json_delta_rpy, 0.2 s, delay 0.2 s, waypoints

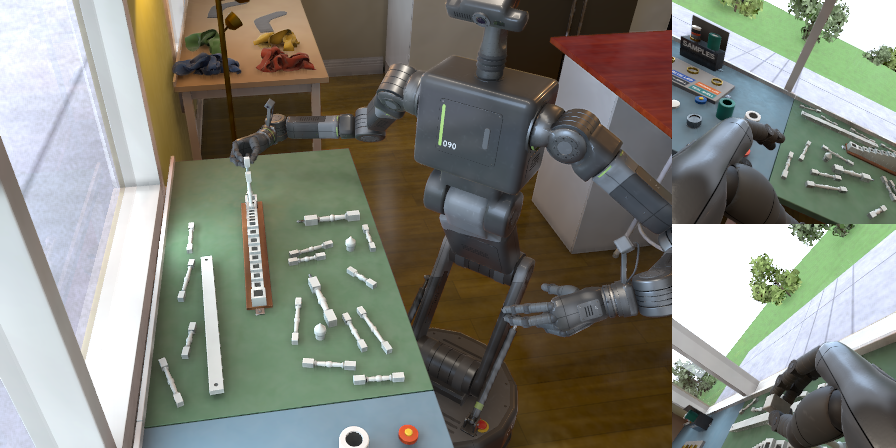R 200 -612 1001, 70 71 -6, 71 -70 1, 10, tips 14 34 124, 23 59 126, 6 59 125, -11 43 56, -22 42 51. L 365 297 1076, -22 -84 -50, -97 25 0, 96, tips 15 12 123, 23 -106 124, 6 -106 125, -10 -40 66, -22 -39 60. Base. Camera 1276 499 1893, -65 -48 -59, -59 81 0

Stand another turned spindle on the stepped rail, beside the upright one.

{"right": {"position": {"x": 1.4, "y": 2.5, "z": -2.9}, "rotation": {"roll": 0.0, "pitch": 0.0, "yaw": -0.2}, "grip": 0.00, "thumb": {"thumb_x": 1.9, "thumb_y": 22.0, "thumb_z": -8.7}, "index": {"index_x": -1.9, "index_y": -11.1, "index_z": -4.1}, "middle": {"middle_x": -0.2, "middle_y": -9.3, "middle_z": -4.5}, "ring": {"ring_x": 0.7, "ring_y": -0.5, "ring_z": -0.4}, "little": {"little_x": 0.7, "little_y": -0.9, "little_z": 0.8}}, "left": {"position": {"x": -0.1, "y": 0.8, "z": -0.2}, "rotation": {"roll": 0.2, "pitch": 0.4, "yaw": 0.2}, "thumb": {"thumb_x": -0.1, "thumb_y": -0.3, "thumb_z": 0.1}, "index": {"index_x": -0.2, "index_y": -0.1, "index_z": -0.1}, "ring": {"ring_x": 0.0, "ring_y": 0.0, "ring_z": -0.1}, "little": {"little_x": 0.8, "little_y": 0.8, "little_z": -0.5}}, "base": {"forward": -0.2, "left": -1.0, "turn_left": 0.0}}
